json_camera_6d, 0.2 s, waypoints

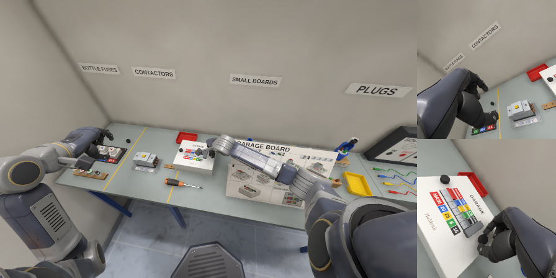R 14 80 772, -1 65 76, -31 -73 61, 10, tips 15 29 124, 15 65 125, 7 43 74, -10 41 65, -22 39 60. L -345 26 487, 0 33 94, 0 94 -33, 32, tips 15 -15 125, 15 -78 126, 7 -44 74, -10 -40 66, -22 -39 59. Base. Camera 725, 0 -67 -74
{"right": {"position": [0.014, 0.080, 0.772], "rotation": [-0.952, 0.229, -0.204, -0.306, -0.727, 0.615], "gripper": 0.010, "thumb": [0.015, 0.029, 0.124], "index": [0.015, 0.065, 0.125], "middle": [0.007, 0.043, 0.074], "ring": [-0.010, 0.041, 0.065], "little": [-0.022, 0.039, 0.060]}, "left": {"position": [-0.345, 0.026, 0.487], "rotation": [1.000, 0.000, 0.001, 0.000, 0.943, -0.333], "gripper": 0.032, "thumb": [0.015, -0.015, 0.125], "index": [0.015, -0.078, 0.126], "middle": [0.007, -0.044, 0.074], "ring": [-0.010, -0.040, 0.066], "little": [-0.022, -0.039, 0.059]}, "base": [0.000, 0.000, 0.000]}

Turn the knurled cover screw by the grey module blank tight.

{"right": {"position": [0.014, 0.079, 0.774], "rotation": [-0.952, 0.227, -0.203, -0.305, -0.727, 0.616], "gripper": 0.006, "thumb": [0.015, 0.030, 0.124], "index": [0.015, 0.063, 0.125], "middle": [0.006, 0.043, 0.074], "ring": [-0.010, 0.041, 0.065], "little": [-0.022, 0.039, 0.059]}, "left": {"position": [-0.345, 0.026, 0.487], "rotation": [1.000, 0.001, 0.001, 0.000, 0.943, -0.334], "gripper": 0.031, "thumb": [0.015, -0.015, 0.124], "index": [0.015, -0.078, 0.126], "middle": [0.007, -0.044, 0.074], "ring": [-0.010, -0.040, 0.066], "little": [-0.021, -0.039, 0.059]}, "base": [0.000, 0.000, 0.000]}
